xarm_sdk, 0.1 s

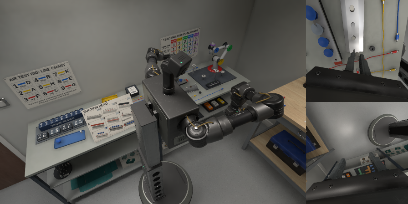R 493 -106 256, 0 0 -100, -100 10 0, 71. L 426 571 133, 0 0 -100, -39 -92 0, 15. Base. Camera -288 -648 1248, 25 68 -69, 91 -41 -7
right.set_servo_cartesian([493.1, -106.1, 256.2, 179.9, 0.1, -95.5])
right.set_gripper_position(550)
left.set_servo_cartesian([426.0, 571.5, 133.4, 180.0, 0.1, -22.8])
left.set_gripper_position(115)
base.move(0.0, 0.0, 0.0)

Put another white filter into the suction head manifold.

right.set_servo_cartesian([493.2, -106.2, 256.1, 179.9, 0.1, -95.5])
left.set_servo_cartesian([425.8, 571.3, 133.5, 180.0, 0.1, -22.8])
left.set_gripper_position(98)
base.move(47.8, -0.3, -0.6)
